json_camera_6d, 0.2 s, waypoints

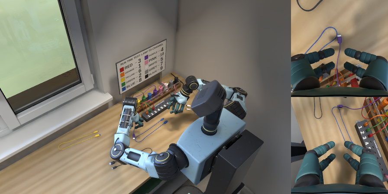R 171 81 1521, -46 74 49, -34 -66 67, 21, tips 18 -19 131, 19 19 131, -19 18 131, -19 -19 131. L -78 191 1536, 3 71 70, -100 0 4, 19, tips 19 18 109, 19 -18 109, -19 -18 109, -19 18 109. Base. Camera 1294, -2 -71 -70
{"right": {"position": [0.171, 0.081, 1.521], "rotation": [-0.820, -0.140, -0.554, -0.341, -0.657, 0.672], "gripper": 0.021, "thumb": [0.018, -0.019, 0.131], "index": [0.019, 0.019, 0.131], "middle": [-0.019, 0.018, 0.131], "ring": [-0.019, -0.019, 0.131]}, "left": {"position": [-0.078, 0.191, 1.536], "rotation": [-0.027, 0.701, -0.713, -0.999, 0.001, 0.039], "gripper": 0.019, "thumb": [0.019, 0.018, 0.109], "index": [0.019, -0.018, 0.109], "middle": [-0.019, -0.018, 0.109], "ring": [-0.019, 0.018, 0.109]}, "base": [0.000, 0.000, 0.000]}

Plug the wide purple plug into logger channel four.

{"right": {"position": [0.170, 0.081, 1.521], "rotation": [-0.821, -0.140, -0.554, -0.341, -0.657, 0.673], "gripper": 0.021, "thumb": [0.018, -0.019, 0.131], "index": [0.019, 0.019, 0.131], "middle": [-0.019, 0.018, 0.131], "ring": [-0.019, -0.019, 0.131]}, "left": {"position": [-0.076, 0.217, 1.562], "rotation": [-0.028, 0.699, -0.715, -0.999, -0.006, 0.033], "gripper": 0.019, "thumb": [0.019, 0.018, 0.109], "index": [0.019, -0.018, 0.109], "middle": [-0.019, -0.018, 0.109], "ring": [-0.019, 0.018, 0.109]}, "base": [0.000, 0.000, 0.000]}
